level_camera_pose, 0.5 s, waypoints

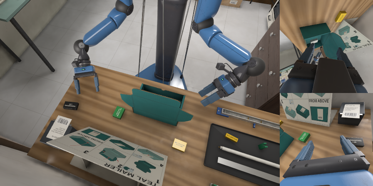R -308 784 453, 11 53 -84, -99 0 -13, 88. L 244 712 359, -75 60 -27, -15 -56 -81, 77. Base. Camera 1680, -5 88 48, 100 5 0
R423696363511553416401500487088 L561678340425560473485444419077 B500500500

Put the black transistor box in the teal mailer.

R395701363490553416401500512088
